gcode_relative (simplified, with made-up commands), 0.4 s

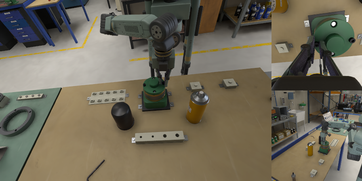R 588 1 143, 0 0 -100, 9 -100 0, 11. Base. Camera 1030 45 600, -61 -26 -75, -22 96 -15

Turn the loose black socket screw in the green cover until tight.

G91 G1 X-0.6 Y0.8 Z0.8 A0.0 B0.0 C-43.3 S8.0
